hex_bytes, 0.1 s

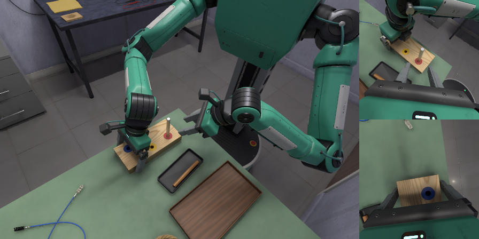R -129 599 336, -24 95 -21, -64 1 77, 110. L 52 499 397, -67 71 21, 30 0 95, 48. Camera 617, 5 76 64, 100 -7 0

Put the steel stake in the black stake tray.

7FF8078068008008005D180C7FD8658008008008F9
